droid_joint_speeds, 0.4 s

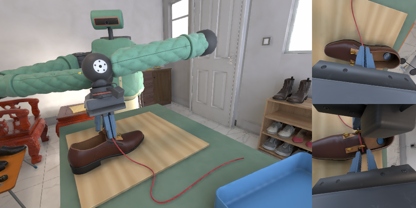R joints 83 24 -86 110 46 -88 39, 790 78 94, 62 4 -79, 58 -70 42, 16. L joints 101 35 -103 97 -93 83 94, 849 128 101, 15 9 -98, 53 -85 0, 3. Torso joints 548. Base. Camera 1297 260 344, -95 3 -32, 5 100 -5

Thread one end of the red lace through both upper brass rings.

[0.00, -0.01, 0.00, -0.02, 0.00, 0.00, -0.01, 0.94, 0.00, 0.00, 0.00, 0.00, 0.00, 0.00, 0.00, 0.95, 0.000, 0.000, 0.000, 0.000]
